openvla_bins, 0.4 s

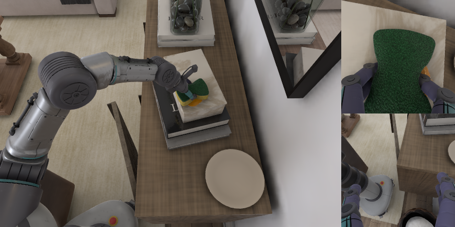R -61 329 376, -18 -29 94, 96 -26 10, 83, tips 0 -50 96, 8 49 97, -8 49 97. L 68 -71 683, 54 21 81, 37 81 -46, 27, tips 0 19 95, 8 -19 97, -8 -18 96. Camera 723, -1 -49 -87

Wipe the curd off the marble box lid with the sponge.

128 128 128 128 128 128 255 128 128 128 128 128 128 128 128 128 128 125 122 128 128 128 36 128 128 128 128 128 128 128 128 128
